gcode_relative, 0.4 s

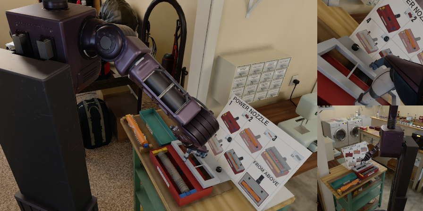R 285 -389 88, -6 5 -100, 73 -68 -8, 81, tips 13 -7 104, 20 85 106, 6 88 106, -9 35 47, -18 35 43. Base. Camera -481 -496 854, 78 29 -56, 37 -93 4

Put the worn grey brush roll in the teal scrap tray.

G91 G1 X-51.7 Y48.5 Z7.8 A-5.5 B-6.1 C0.4 S80.5
M100 (thumb) -0.2 -3.7 -1.2
M100 (ring) 1.2 -2.2 4.7
M100 (little) 0.6 -2.5 4.2
